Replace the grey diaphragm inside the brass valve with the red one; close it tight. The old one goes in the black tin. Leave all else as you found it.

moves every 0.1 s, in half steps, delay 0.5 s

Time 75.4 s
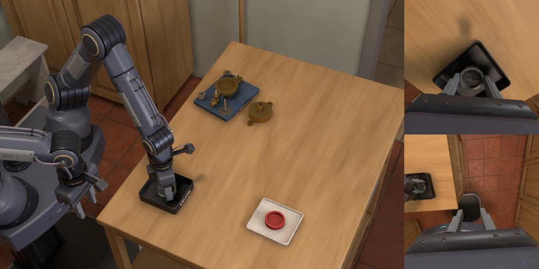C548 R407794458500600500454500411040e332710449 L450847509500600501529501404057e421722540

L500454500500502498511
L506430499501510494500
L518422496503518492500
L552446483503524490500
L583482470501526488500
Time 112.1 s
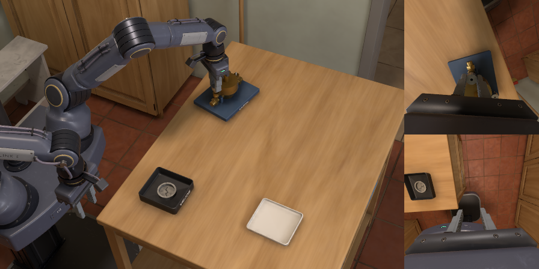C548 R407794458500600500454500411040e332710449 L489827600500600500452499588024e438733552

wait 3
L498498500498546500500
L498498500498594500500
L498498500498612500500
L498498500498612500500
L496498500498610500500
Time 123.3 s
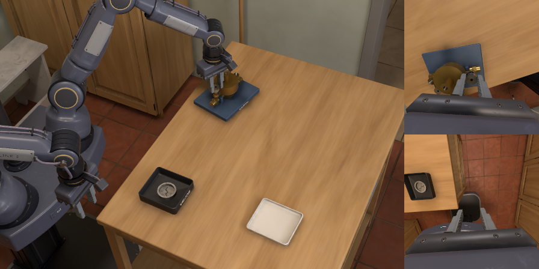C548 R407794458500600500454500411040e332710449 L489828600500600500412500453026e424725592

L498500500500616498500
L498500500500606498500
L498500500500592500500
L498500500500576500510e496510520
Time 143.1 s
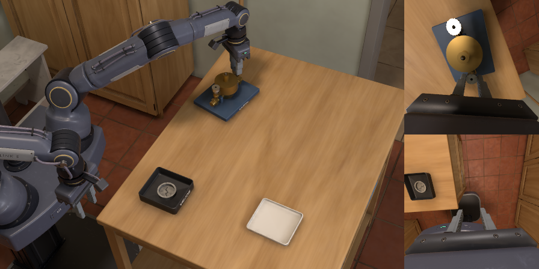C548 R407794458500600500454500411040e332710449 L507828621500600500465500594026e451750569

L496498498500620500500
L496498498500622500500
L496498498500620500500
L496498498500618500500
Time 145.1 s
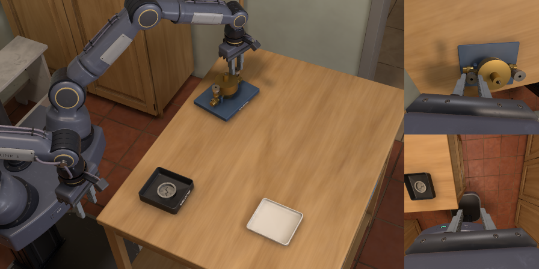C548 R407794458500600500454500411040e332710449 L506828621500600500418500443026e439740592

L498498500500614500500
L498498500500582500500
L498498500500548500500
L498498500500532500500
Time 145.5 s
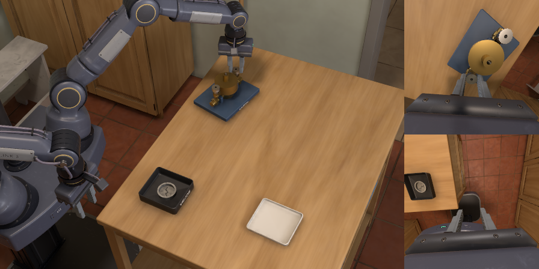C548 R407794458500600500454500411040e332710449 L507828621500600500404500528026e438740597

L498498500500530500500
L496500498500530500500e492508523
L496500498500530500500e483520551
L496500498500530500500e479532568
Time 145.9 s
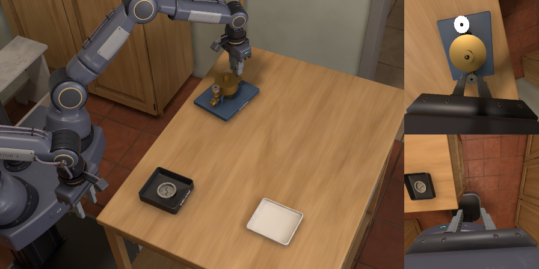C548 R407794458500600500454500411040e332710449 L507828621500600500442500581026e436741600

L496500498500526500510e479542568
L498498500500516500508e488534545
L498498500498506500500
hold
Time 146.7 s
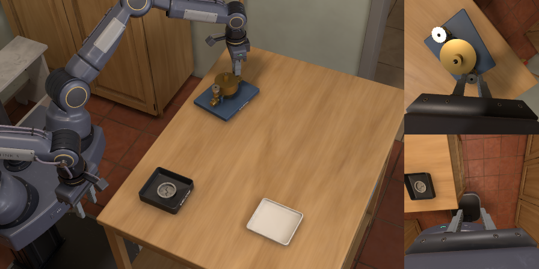C548 R407794458500600500454500411040e332710449 L507828621500600501481499598031e431749615

L496496498500382500500
L498496500500382500500
L498498500500378500500
L496498500502382500500e503492488
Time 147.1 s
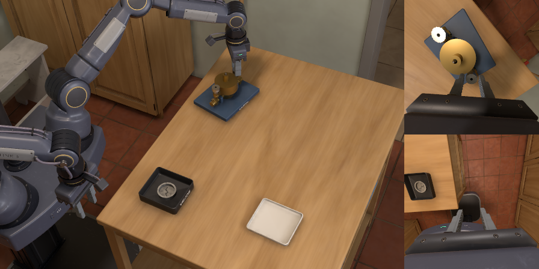C548 R407794458500600500454500411040e333710449 L507828621500600500477500597034e431749616

L498496498502380500500
L498496500500382500500
L498498500500378500500
L496498500500382500500
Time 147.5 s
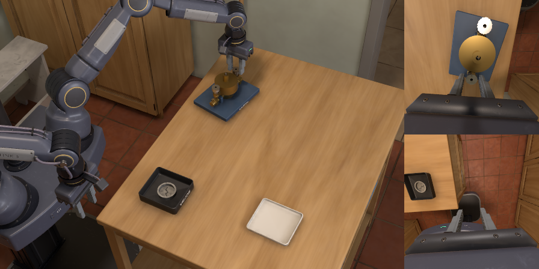C548 R407794458500600500454500411040e333710449 L507828621500600500416500554034e432746613

L498498498500380500500
L498498498500378500500
L498498500500378500500
L496496500500382500500
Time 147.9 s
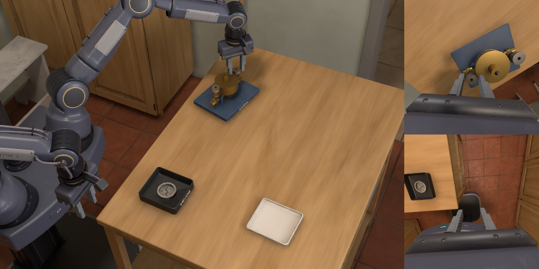C548 R407794458500600500454500411040e333710449 L506828621500600500409500459034e433744609

L496496500500380500500
L498498500500378500500e505496486
L498498500500380500500
L498498500500380500500
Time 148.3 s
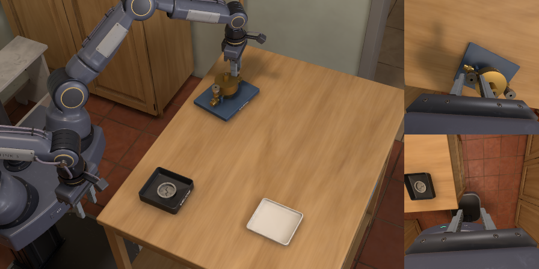C548 R407794458500600500454500411040e333710449 L507828621500600500475500403034e434742605

L498498498500382500500
L498498498500380500500
L496498500500378500500
L496498500500382500500
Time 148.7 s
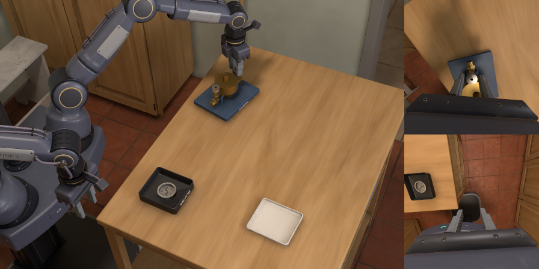C548 R407794458500600500454500411040e333710449 L506828621500600500561500421034e436741602

L498498500500382500500
L498498498500380500500
L498496498500380500500e506500484
L496496500500380500500
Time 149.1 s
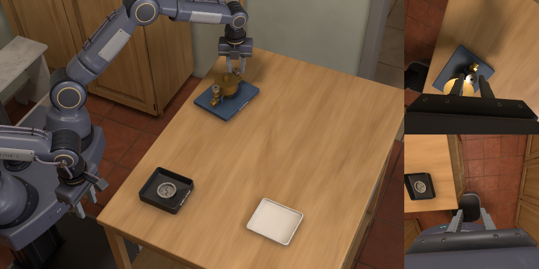C548 R407794458500600500454500411040e333710449 L507828621500600500600500498034e438740597

L498498500500380500500
L498498500502384500500
L498498498502412500500
L496498500500444500500
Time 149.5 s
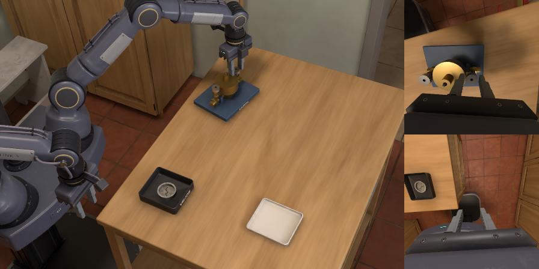C548 R407794458500600500454500411040e333710449 L506828621500600500565500576034e439740593

L496500500500460500500e510506479
L496500500500462500500e525516446
L496498498500462500500e538530421
L498496500500464500466e545546414
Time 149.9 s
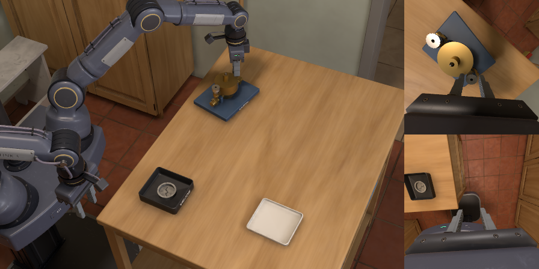C548 R407794458500600500454500411040e333710449 L507828621500600500486500599034e441740589

L500494500500476498500e534542437
L502494500502490498500
hold
hold
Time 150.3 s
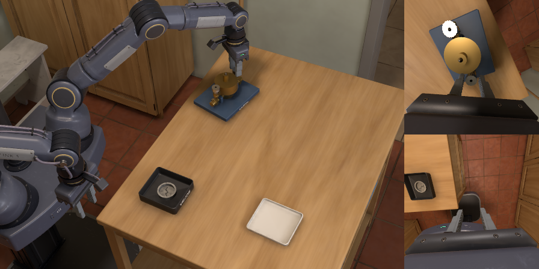C548 R407794458500600500454500411040e332710449 L506829621499600500459500591034e444742582

hold
hold
hold
L498498500500546500500
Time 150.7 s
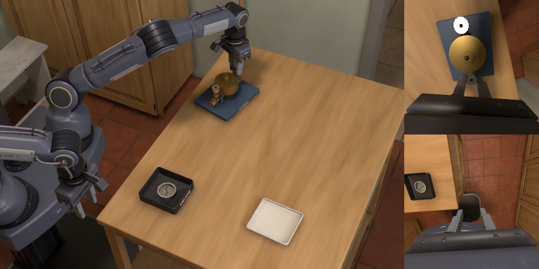C548 R407794458500600500454500411040e332710449 L506828621500600500443500582024e451749569

L498498500500594500500
L498498500500612500500
L498498500500614500500
L498498500500614500500
L498498498500614500500
L498498498498612500500
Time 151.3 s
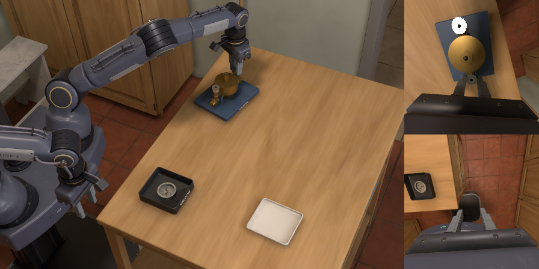C548 R407794458500600500454500411040e332710449 L506828621500600500453500588024e450748570

L498498498498614500500
L498498498498612500500
L498498498500614500500e492494515
L496498498500612500500
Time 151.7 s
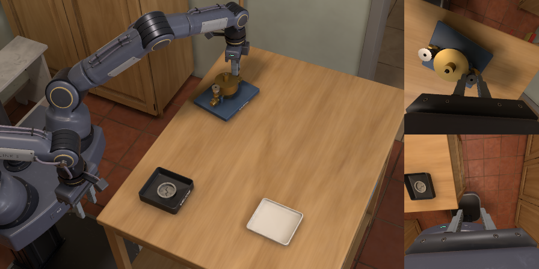C548 R407794458500600500454500411040e332710449 L506828621500600500525500597024e448745574

L496498498500610500500
L496498498500610500500
L496498498500610500500
L496498498500612502500
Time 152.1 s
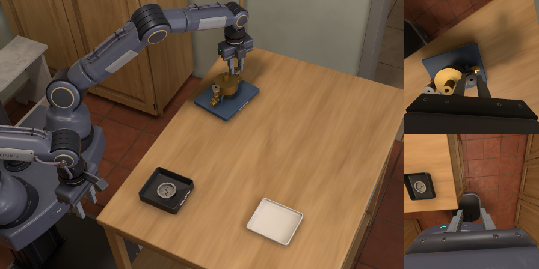C548 R407794458500600500454500411040e333710449 L506828621500600500593500537024e445742579

L496498498500612502500
L496498498500612500500
L496498498500612500500
L496498500500614500500
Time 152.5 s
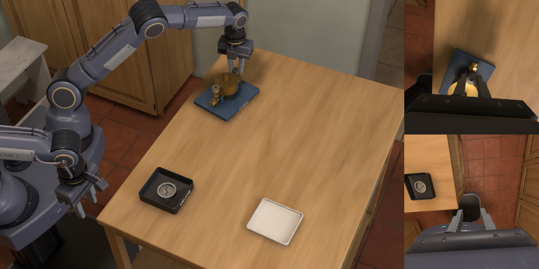C548 R407794458500600500454500411040e332710449 L507828621500600500589500455024e443741583

L496498500500614500500
L496498500500612500500
L496498500500614500500
L496498500500612500500
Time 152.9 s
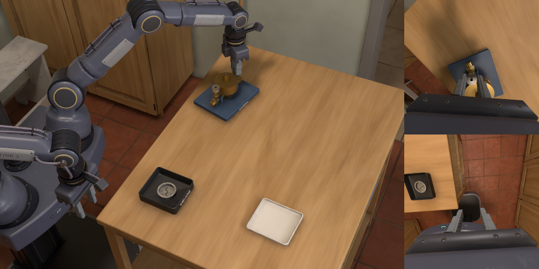C548 R407794458500600500454500411040e332710449 L507828621500600500538500407024e441740588

L496498500500612500500
L496498500500612500500e497502512
L496498500500612500500
L496498500500614500500
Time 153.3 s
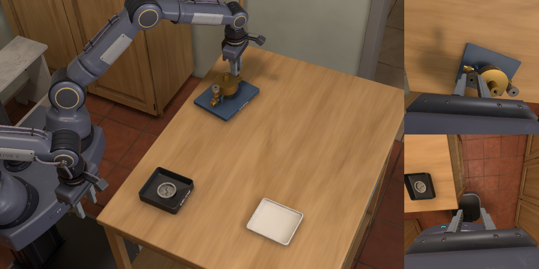C548 R407794458500600500454500411040e332710449 L507828621500600500447500415024e439740593

L496498500500614500500
L496498500500612500500
L498498500500608500500
L498498500500578500500
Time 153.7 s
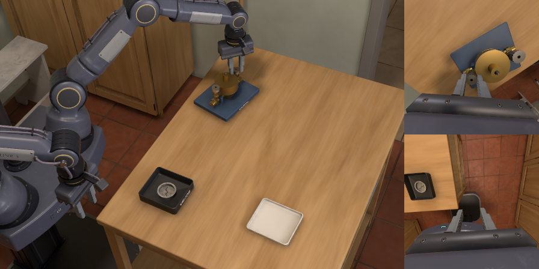C548 R407794458500600500454500411040e332710449 L507828620500600500402500482024e438740596

L498498500500548498500
L498498500500532498500
L498498500500530500500
L498500498500530500500e491512529
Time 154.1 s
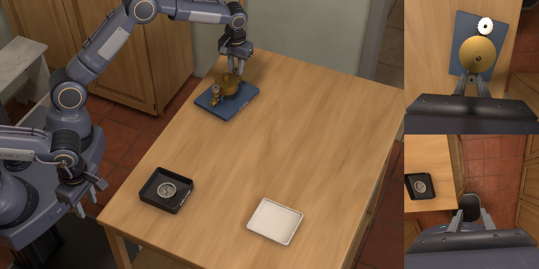C548 R407794458500600500454500411040e332710449 L506828621500600500416500554024e436741600

L496500498500528500500e480526556
L496500498500530500500e477540572
L498498500500522500510e482540559
hold
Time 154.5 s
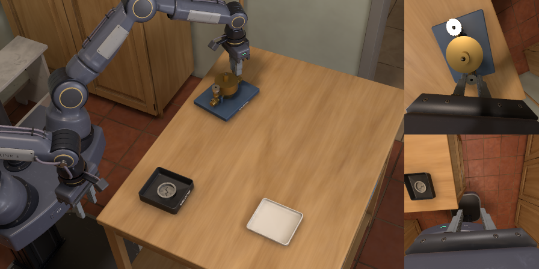C548 R407794458500600500454500411040e333710449 L506828621500600500456500590024e435741602

hold
hold
hold
hold
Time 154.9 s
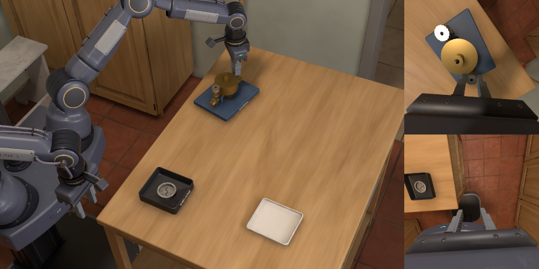C548 R407794458500600500454500411040e333710449 L506828621500600500477499597024e432746612

L496498500500452498500
L496498500500402498500
L498496498500380500500
L498496498500382500500
L498498500500380500500
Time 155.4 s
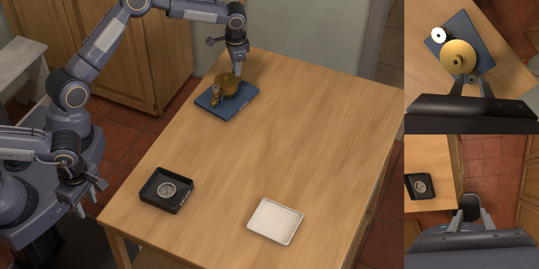C548 R407794458500600500454500411040e333710449 L507828621500600500481500598034e431749616

L498498500500382500500
L498496500500382500500e505494488
L498496498500382500500
L496498500500380500500
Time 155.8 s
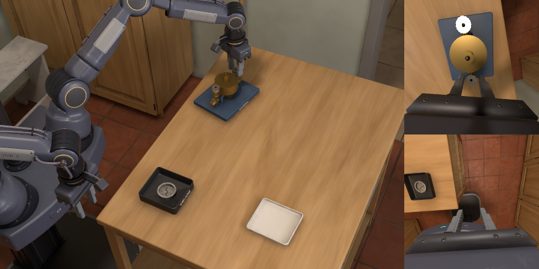C548 R407794458500600500454500411040e333710449 L506828621500600500430500572034e432747613

L498498498500378500500
L496498500500380500500
L498496500500382500500
L498496500500380500500
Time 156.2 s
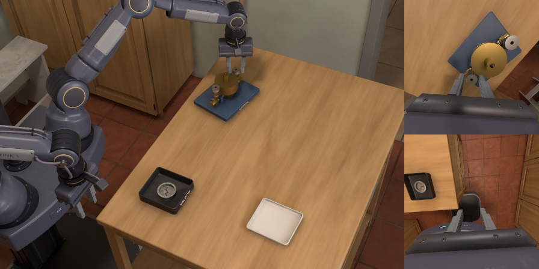C548 R407794458500600500454500411040e333710449 L507828621500600500400500491034e433745610

L498498498500378500500
L496498498500380500500
L496498500500380500500e503496486
L498496500500382500500
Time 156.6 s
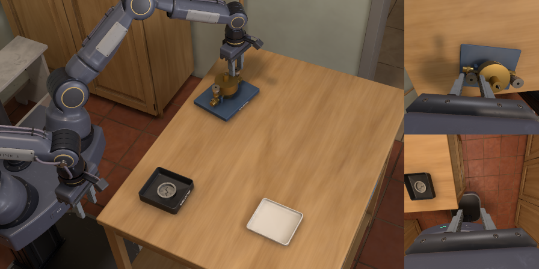C548 R407794458500600500454500411040e333710449 L506828621500600500445500417034e434743606

L498496500500380500500
L498498498500380500500
L496498500500382500500
L498498500500380500500
